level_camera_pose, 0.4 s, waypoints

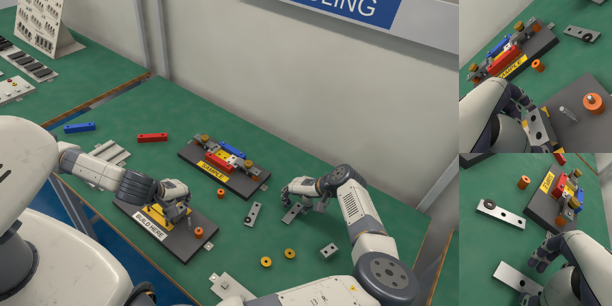R 237 794 572, 0 100 0, -77 -1 64, 35, tips 15 22 125, 23 72 125, 6 72 125, -10 40 66, -21 39 60. L -117 764 526, 0 100 0, -62 0 -78, 28, tips 15 -17 124, 15 -76 126, 6 -45 62, -10 -43 56, -22 -42 51. Base. Camera 832, 3 70 71, 100 -4 0
R559698393500600500423499564035t500500500i500500500m500500500r500500500l500500500 L471691382500600500438500422028t500500500i500500500m500500500r500500500l500500500 B500500500

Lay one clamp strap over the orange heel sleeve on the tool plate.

R559701393500600500423500564035l500500499 L471691381501600500437500422013t502479495i502521496m500501501
